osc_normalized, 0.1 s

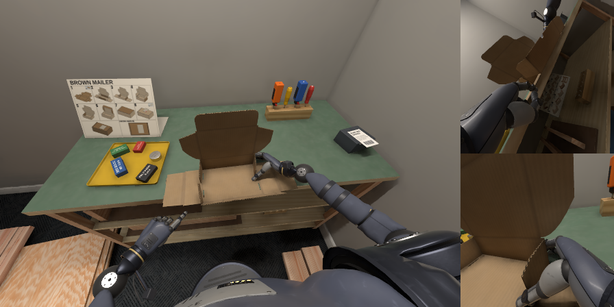R 513 -212 901, 17 78 -61, 98 -6 19, 96, tips 20 -12 123, 21 97 126, 4 106 126, -12 107 122, -28 104 102. L 361 156 851, 63 -20 -75, -39 75 -53, 0, tips 33 -78 94, 29 -110 121, 6 -40 64, -10 -38 59, -22 -38 55. Base. Head -13 49. Camera 123 -19 1475, 64 -15 -75, -23 -97 0

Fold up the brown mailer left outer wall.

[0.000, 0.000, 0.000, 0.000, 0.000, 0.000, -1.00, 0.000, 0.000, 0.000, 0.000, 0.000, 0.000, 0.000, 0.000, 0.000, 0.000, 0.000, 0.000, 0.000, 0.000, 0.000, 0.056, -0.016, -0.004, 0.000, 0.000, 0.000, 1.00, 0.000, 0.000, 0.000, 0.000, 0.000, 0.000, 0.000, 0.000, 0.000, 0.000, 0.000, 0.000, 0.000, 0.000, 0.000, 0.000, 0.000, 0.000, 0.000, 0.000]
